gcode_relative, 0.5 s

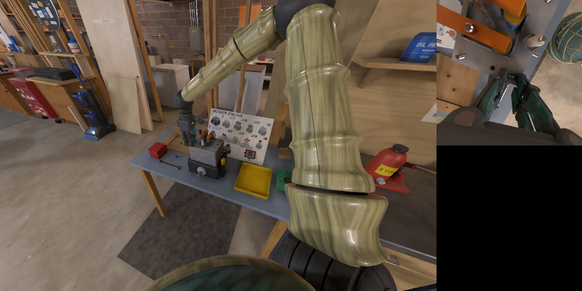R 741 -254 215, 0 0 -100, -68 74 0, 21. Base. Head -32 38. Camera 123 -46 684, 67 -42 -62, -53 -85 0

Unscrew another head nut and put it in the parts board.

G91 G1 X3.6 Y-14.4 Z1.0 A0.2 B0.0 C-57.7 S21.4
